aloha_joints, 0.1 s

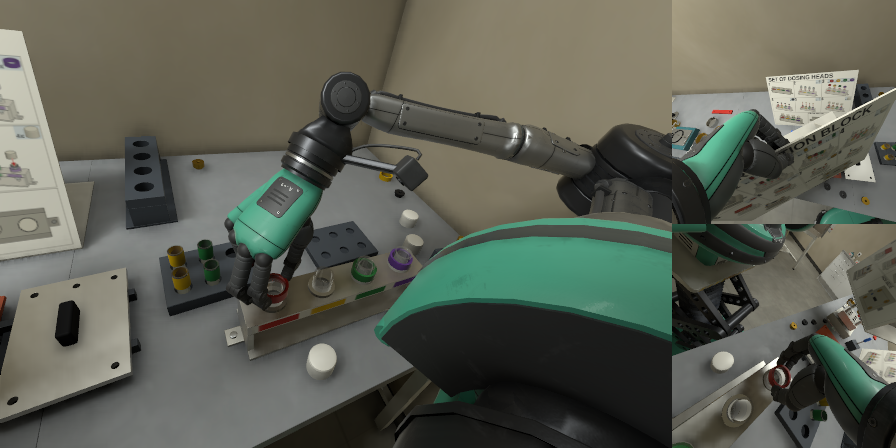R joints 70 101 -50 137 131 -71 -61, 316 -231 97, 0 0 -100, -5 100 0, 30, tips 14 24 124, 24 69 125, 7 69 125, -10 42 56, -22 42 51. L joints 138 44 -67 80 99 -107 56, 490 179 448, -11 -33 -94, -99 -8 14, 0, tips 15 -37 124, 21 -48 125, 4 -48 123, -13 -46 121, -28 -49 109. Torso joints 161. Base. Head -52 32. Camera 158 -71 391, 39 -67 -63, -77 -62 18
[2.412, 0.762, -1.173, 1.403, 1.721, -1.875, 0.980, 0.00, 0.015, -0.037, 0.124, 0.021, -0.048, 0.125, 0.004, -0.048, 0.123, -0.013, -0.046, 0.121, -0.028, -0.049, 0.109, 1.222, 1.759, -0.867, 2.382, 2.286, -1.234, -1.056, 0.31, 0.014, 0.024, 0.124, 0.024, 0.069, 0.125, 0.007, 0.069, 0.125, -0.010, 0.042, 0.056, -0.022, 0.042, 0.051, 0.161, 0.000, 0.000, 0.000, -0.906, 0.552]

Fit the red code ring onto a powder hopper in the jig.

[2.414, 0.760, -1.173, 1.400, 1.721, -1.877, 0.980, 0.00, 0.020, -0.075, 0.103, 0.018, -0.017, 0.105, 0.005, -0.043, 0.120, -0.011, -0.040, 0.117, -0.028, -0.049, 0.109, 1.212, 1.768, -0.881, 2.388, 2.277, -1.215, -1.072, 0.16, 0.016, 0.036, 0.122, 0.023, 0.062, 0.124, 0.006, 0.063, 0.123, -0.010, 0.043, 0.056, -0.022, 0.042, 0.051, 0.161, 0.000, 0.000, 0.000, -0.906, 0.552]
